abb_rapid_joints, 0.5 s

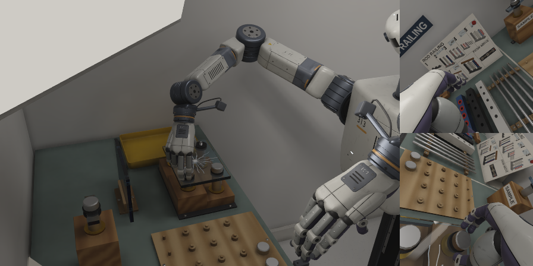R joints 119 54 -126 98 129 -46 -41, 550 -220 925, -1 -1 -100, 41 91 -1, 43, tips 15 18 124, 24 76 126, 6 76 125, -10 40 66, -22 39 59. L joints 106 68 -62 116 87 -101 46, 459 305 1137, 0 0 -100, -100 0 0, 96, tips 15 12 123, 21 -106 124, 4 -106 125, -13 -107 122, -28 -104 102. Torso joints 596. Base. Camera 798 692 1596, -26 -83 -50, -96 30 0
T_ROB_R: MoveAbsJ [119.5,54.0,-126.3,97.9,129.5,-46.5,-41.3], vmax, fine, tool0;
T_ROB_R: g_MoveTo 43.4;
T_ROB_R: Set_thumb [15.1,17.6,124.3];
T_ROB_R: Set_index [24.1,75.9,125.6];
T_ROB_R: Set_middle [5.8,76.2,125.5];
T_ROB_R: Set_ring [-9.8,40.2,65.9];
T_ROB_R: Set_little [-21.5,39.4,59.2];
T_ROB_L: MoveAbsJ [105.8,68.0,-61.7,116.3,86.8,-101.0,46.2], vmax, fine, tool0;
T_ROB_L: g_MoveTo 96.0;
T_ROB_L: Set_thumb [15.1,12.0,123.1];
T_ROB_L: Set_index [21.1,-105.7,124.2];
T_ROB_L: Set_middle [4.0,-106.2,125.3];
T_ROB_L: Set_ring [-12.5,-106.9,121.5];
T_ROB_L: Set_little [-28.1,-104.4,102.2];
Set_torso [595.5];
Set_base [0.0,0.0,0.0];

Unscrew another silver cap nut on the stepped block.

T_ROB_R: MoveAbsJ [137.4,47.0,-148.2,112.6,93.0,-28.1,30.8], vmax, fine, tool0;
T_ROB_R: g_MoveTo 43.3;
T_ROB_R: Set_thumb [15.7,17.3,124.4];
T_ROB_R: Set_index [24.1,75.7,125.5];
T_ROB_R: Set_middle [5.8,76.8,125.0];
T_ROB_R: Set_ring [-9.8,39.8,66.3];
T_ROB_R: Set_little [-21.3,39.3,59.4];
T_ROB_L: MoveAbsJ [105.8,67.9,-61.7,116.4,86.7,-101.1,46.2], vmax, fine, tool0;
Set_base [0.0,0.1,0.0];
